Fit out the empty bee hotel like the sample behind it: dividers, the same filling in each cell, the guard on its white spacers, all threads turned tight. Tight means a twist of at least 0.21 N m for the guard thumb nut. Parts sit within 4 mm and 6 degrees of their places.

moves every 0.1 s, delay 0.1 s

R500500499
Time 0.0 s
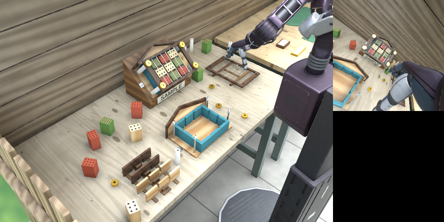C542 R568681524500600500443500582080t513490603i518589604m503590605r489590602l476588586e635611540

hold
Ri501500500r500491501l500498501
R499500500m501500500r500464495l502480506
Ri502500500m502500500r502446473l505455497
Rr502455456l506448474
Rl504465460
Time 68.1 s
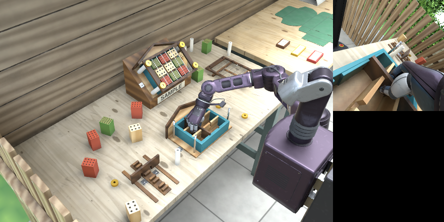C542 R531757502497600503442500418001t517527605i518542604m505541603r492534549l482532545e605692511

R502497501t500498500i500502500m500502500e502494501
Rt500496500i500504500m501504500
R502498501t499492499i500509500m500511500r500500501l500500501
R502497501t498492499i501515500m500515500r500500502l500500503
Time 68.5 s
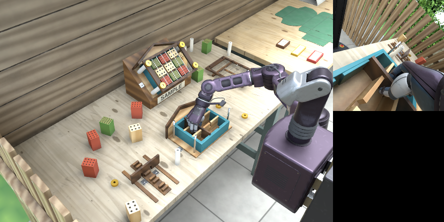C542 R531756503497600502442501418008t517525605i518546605m506545604r492534550l482532545e605691512

R501495500500503499500t497495499m500514501r500500503
R500492499499506499500t497499499i502507500m500507501r500500503l501500502
R500491499498507498500t498501500i501501500l501500501
R501491499498507499500r500500502l501501501
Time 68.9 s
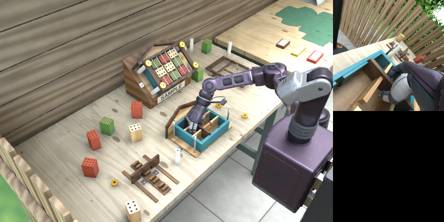C542 R532754503499600502438500421028t514519604i519560605m506559605r492534553l482532548e606689512

R500495499499505499500t499501500r500500502
R500498499
Rl500500501
Rl500500501
hold
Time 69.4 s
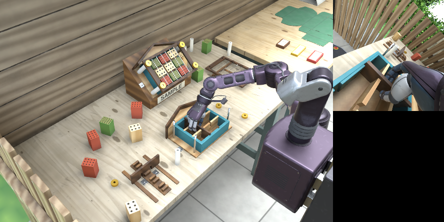C542 R532752503500600500434500425026t513520604i519559605m506558605r492534555l482533550e607688512

R500495498
R500489498500502500500
R500484499500503500500
R501482499500504500500
R500485499500503500500
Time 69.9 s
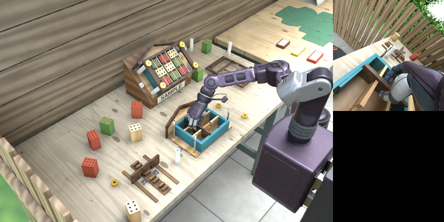C542 R532749503500600500432500426026t513520604i519559605m506558605r492534555l482533550e608687513

hold
hold
R500499499
hold
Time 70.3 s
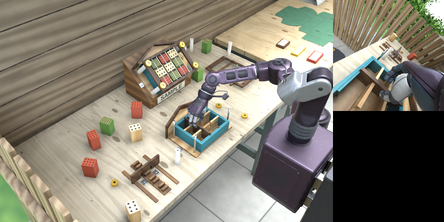C542 R532745503500600500430500428026t513520604i519559605m506558605r492534555l482533550e609685513

R501499497t500504500i500497500m500496500
R506497492
R512495487t500504500i500496500m500496500
R515496485t500504500i500497500m500495500
R515499485t500504500i500497500e516496500
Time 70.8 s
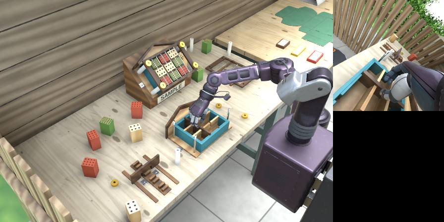C542 R534744501500600500430500428019t513524604i519556605m506555605r492534555l482533550e612684513

R513502485t500504500i500497500m500495500e513496500
R512502487t500504500i500497500m500495500
R507501491t500504500i500496500m500495500
R503499496t500504500m500495500
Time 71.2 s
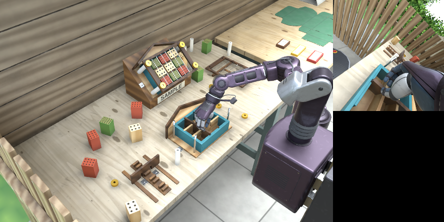C542 R539745496500600500430500428011t513528604i519553605m506550605r492534555l482533550e617683513

Rt500504500i500496500m500495500
Rt500504500i500496500m500495500
Rt500504500i500496500
R500501499t500504500i500496500
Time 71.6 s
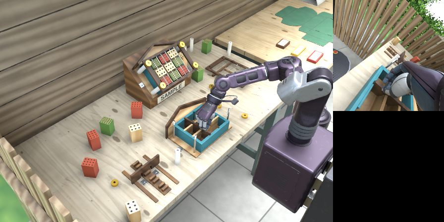C542 R541745495500600500430500428000t513533604i520548605m506543605r492534555l482533550e618683513

R500503499i500496500
R500505499t500501499i500499500
R500505499t500507497i500498499m499496498r500500499l500500499
R500505499t500507498r500500497l500500498
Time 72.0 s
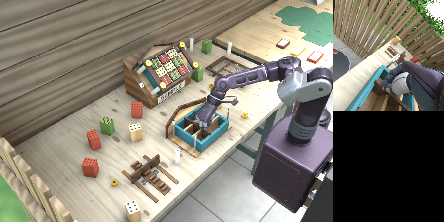C542 R541746495500600500430500428000t513535605i520544605m506542606r492534555l482533550e618683513

R500505499t500505499m500497499
R500505499m500498499l501500498
R499505499r500500498
R499504498r500501498l500501498
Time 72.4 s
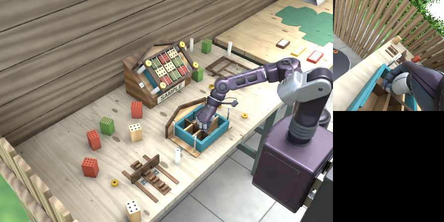C542 R541748495500600500430500428000t513536604i520544605m506542606r492534553l482533548e618684513

R500503499l500501499
Rt500507497i499498499m500498499
Rt501514494i498494498m499495497l500500499
Rt501518492i498492497m499493496r500500498
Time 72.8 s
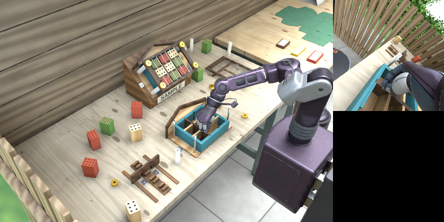C542 R541748495500600500430500428000t513536604i520544605m505541604r492535551l482534546e618685513

R500500499i498493497m499491496
R500491499500502500500t501508496i499499499m500499499r500500499
R499481498500505500500t500493500i501509500m501512502r500500503l501499502
R497472497500512500500t499481502i501513501m501518502l501498503
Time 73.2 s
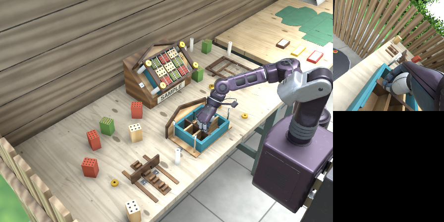C542 R541748495500600500430500429000t514538603i519544605m505538604r492535549l482533545e618684513

R494470494500517500500t499480501i501511500r500499503l500500504
R489472491500520500500t499485501i500510501m500513501r500500502
R484476487500521500500i500506500m500507500r500500502l500501502e495478500
R478482484500521500500r500500502e485478500
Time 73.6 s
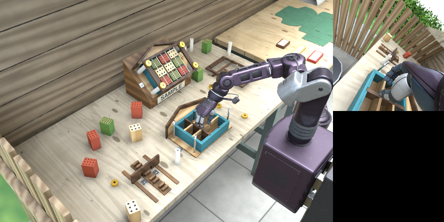C542 R538737494500600500417500445023t513520605i520557605m505556606r492534553l482533549e621678513

R473487481500521500500
R469493477500522500500
R467496475499522500500
R465498474499522500500
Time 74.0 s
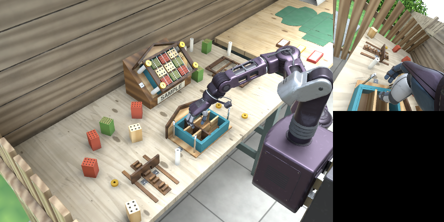C542 R528731487500600501404500471030t513518605i520561606m505560605r492534555l482533550e612671513

R465499474500521500500
R465499474500522501500
R464499474500522501500e453501487
R465500474500522501500
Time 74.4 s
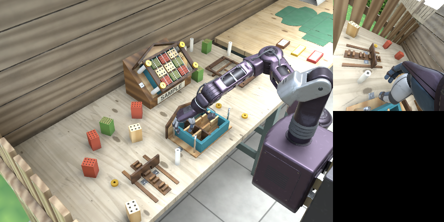C542 R515731477500600500400500499030t513518605i520561606m505560605r492534555l482533550e594671510

R465499474500521500500
R465500474500521500500
R465500474500521500500
R465501474501521500500
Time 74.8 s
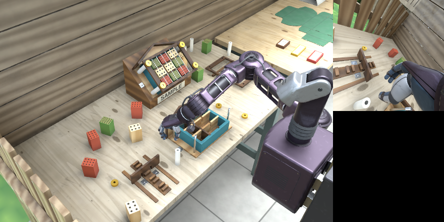C542 R501731467500600499404501529030t513518605i520561606m505560605r492534555l482533550e575672502

R465501474501522500500e454499462
R468505475501521501500e458500460
R471509477501520501500e465508462
R475519481500517501500e472522467
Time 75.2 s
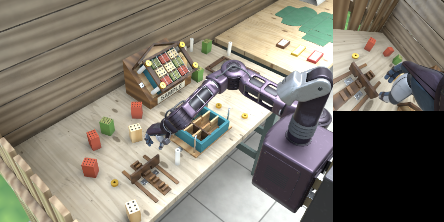C542 R487732457500600500417501555030t513518605i520561606m505560605r492534555l482533550e557672488

R479527484500513500500
R487530490e487532480
R495527495
R500516499500500501500
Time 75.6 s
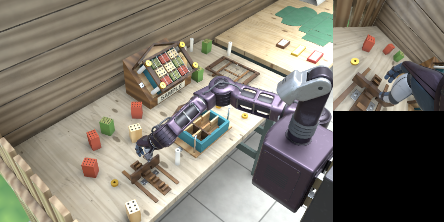C542 R478741451501600500428501569030t513518605i520561606m505560605r492534555l482533550e548682476

R501506500
hold
hold
hold
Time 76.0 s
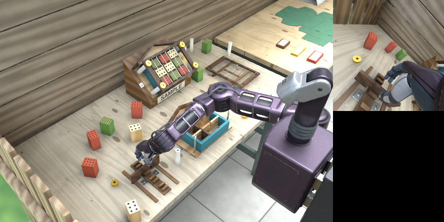C542 R478745451500600500428500570030t513518605i520561606m505560605r492534555l482533550e548686476

hold
hold
R501499500
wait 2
R500500500
hold
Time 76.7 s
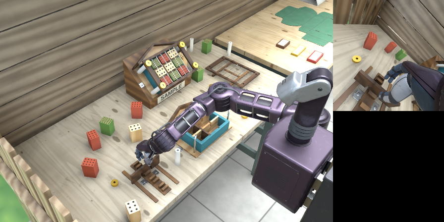C542 R478745451500600500428500569030t513518605i520561606m505560605r492534555l482533550e548686476

hold
R501510499t500507500i500494500m500495500e501512499
R501520499e501523497
R500525499t500507500i500494500m500495500e502525496
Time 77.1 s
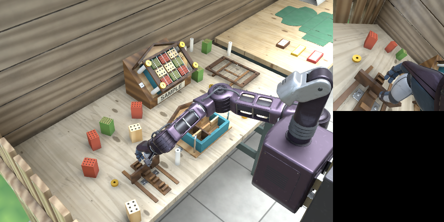C542 R478747451500600500428500569029t513519605i520560606m505560605r492534555l482533550e548687476

R500524499501500500500t500505500i500494500m500495500e502523495
R500515499t500505500i500494500m500495500
Rt500505500i500494500m500495500
Rt500505500i500494500m500495500
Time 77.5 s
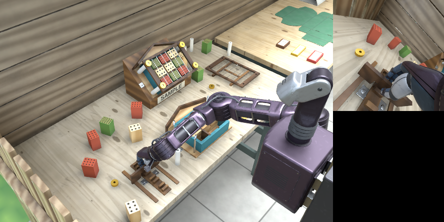C542 R478756451500600500428500570013t513526605i520552606m505553605r492534555l482533550e549696474

Rt500505500i500494500m500495500
Rt500506500i500493500m500494500
Rt500501499i499499499m500494499
Rt501509497i498494498m500497498
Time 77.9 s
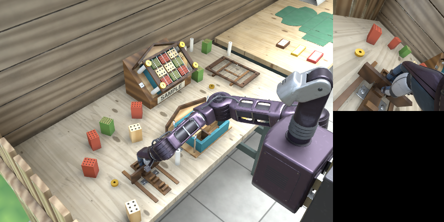C542 R478756451500600500428500570005t513529606i521547607m506547606r492534555l482533550e549696474

Rt502522490i497489495m499493495r500500498l500500498
Rt504533483i496484493m499488492
Rt504534482i496483492m499486492r500500498
Rt504532483r500500498l501500498
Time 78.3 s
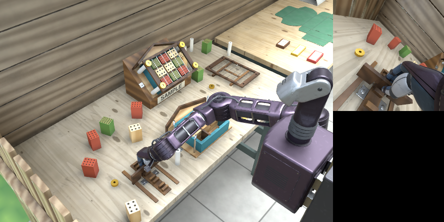C542 R478756451500600500428500570002t513531604i521546606m506547605r492534554l482533549e549696474

Rt504532483m497486492r500500498
Rr500500498l501500498
Ri498482491l501499498
hold
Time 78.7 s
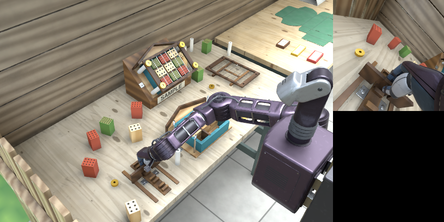C542 R478756451500600500428500570002t511532604i518546606m503547605r492534551l483533547e549696474

hold
hold
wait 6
R501488499
R501476499500498500500
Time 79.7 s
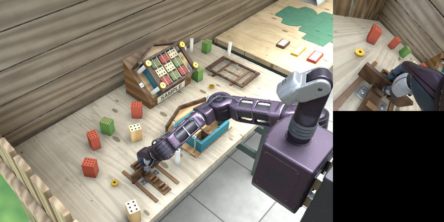C542 R478756451500600500428500570002t511532604i519546606m503547605r492534551l483532545e549696474

R501463500500492500500
R501456500500486500500
R502452502500482500500e509466520
R505453503500480500500e511457521
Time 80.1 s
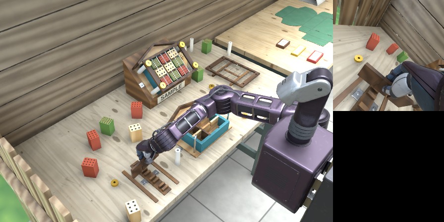C542 R478743452500600500422500562002t511532604i519546606m503547605r492534551l483532545e550690479

R510459508500479500500
R515467513500480500500e523469526
R521476519500480499500e530479530
R526482524500480499500e535487532
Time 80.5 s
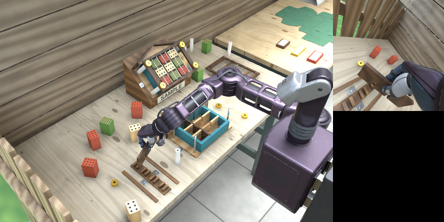C542 R481727455499600501408499539002t511532604i519546606m503547605r492534551l483532545e557675488

R531490529499480500500e542494534
R535496533499480500500
R538499535500480499500
R538499536500480499500
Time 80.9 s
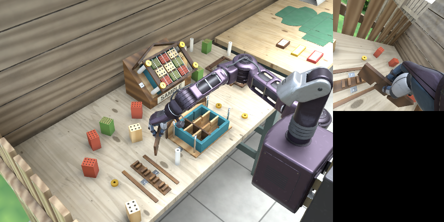C542 R493722466500600500401500512002t511532604i519546606m503547605r492534551l483532545e572672501

R538500536500480499500
R538500536500480500500
R538500535500480500500
R538500535500480500500
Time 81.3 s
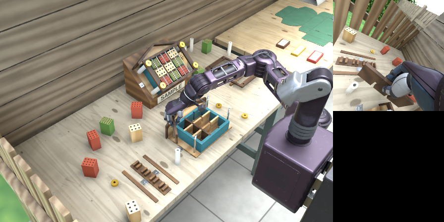C542 R506722479500600500401500488002t511532604i519546606m503547605r492534551l483532545e593673510

R537500535500480499500
R537500535500480499500
R538500536500479499500
R538501535500480499500e527506501
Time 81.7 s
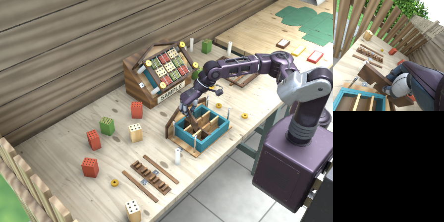C542 R523722495500600500409500459002t511532604i519546606m503547605r492534551l483532545e609677513

R536505534500480499500e520504500
R532511530500480500500e513504500
R526522525501484500500e510509499
R520530519501489499500e506512499
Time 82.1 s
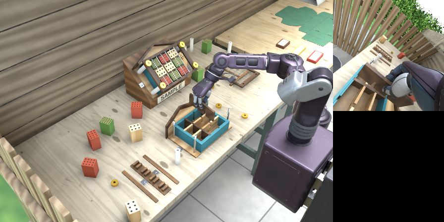C542 R536724507500600500421499438002t511532604i519546606m503547605r492534551l483532545e618680513

R512532511e503511499
R505526503
R500514499
hold
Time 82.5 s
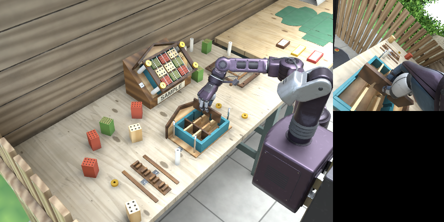C542 R543736514500600500430500429002t511532604i519546606m503547605r492534551l483532545e619684513

R500500499
hold
hold
R500503497501501504500
R501507497501501506500
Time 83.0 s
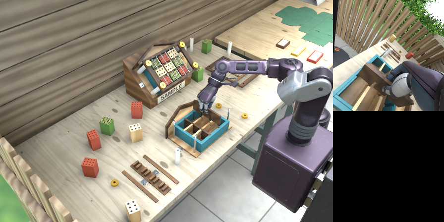C542 R543737514500600500430500429002t511532604i519546606m503547605r492534551l483532545e619685513

R502509497501501505500
R501509498
R500507498
R501504497499500499500
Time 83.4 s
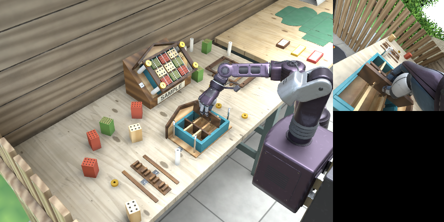C542 R543740514494600501429497429002t511532604i519546606m503547605r492534551l483532545e622687512

R500503499497500497500
R499504500496500495500
R498506500
R498507500
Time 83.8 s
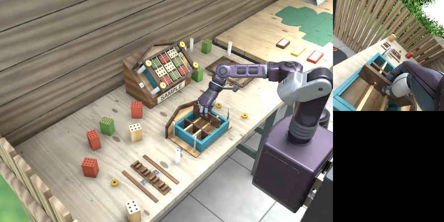C542 R543742513498600498429497430002t511532604i519546606m503547605r492534551l483532545e620688512

R499505500
R500502499500500500500
hold
hold
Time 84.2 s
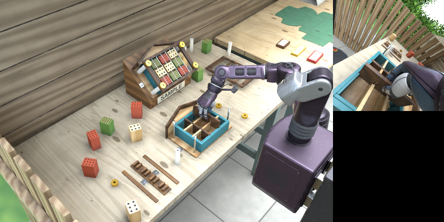C542 R543745514499600497429497430002t511532604i519546606m503547605r492534551l483532545e619689512

hold
hold
hold
R499499498
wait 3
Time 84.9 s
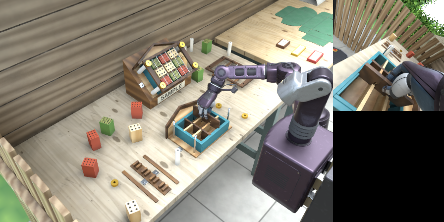C542 R543745514499600497429497430002t511532604i519546606m503547605r492534551l483532545e619689512

hold
R500501499
R500504499
R501505499
R500505499
R500505499
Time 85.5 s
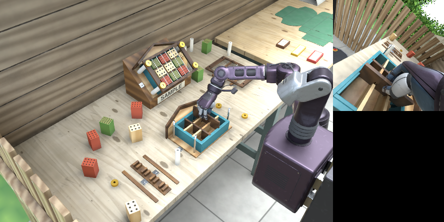C542 R543746514499600497429497430002t511532604i519546606m503547605r492534551l483532545e618690512

R500506498
R500506498
R500506499
R500506499
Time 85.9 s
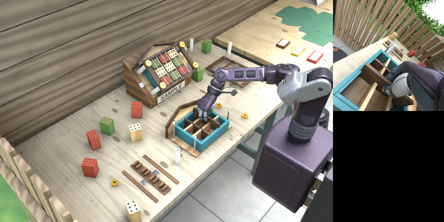C542 R543749513499600497429497430002t511532604i519546606m503547605r492534551l483532545e618691512

R500505499
R500505499
R500506499
R500506498
